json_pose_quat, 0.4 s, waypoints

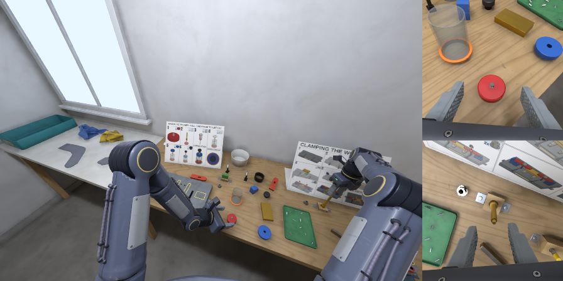R 506 -564 149, 0 0 -100, 19 -98 0, 40. L 395 -45 66, 38 -67 -64, -87 -49 0, 74. Base. Camera 60 5 747, 81 6 -58, 7 -100 0
{"right": {"position": [0.506, -0.564, 0.149], "rotation": [0.002, 0.995, 0.095, 0.001], "gripper": 0.040}, "left": {"position": [0.395, -0.045, 0.066], "rotation": [0.213, 0.783, -0.456, 0.366], "gripper": 0.074}, "base": [0.000, 0.000, 0.000]}

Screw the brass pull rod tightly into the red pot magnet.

{"right": {"position": [0.509, -0.565, 0.093], "rotation": [0.001, 0.995, 0.095, 0.000]}, "left": {"position": [0.411, -0.075, 0.017], "rotation": [0.213, 0.783, -0.456, 0.365]}}
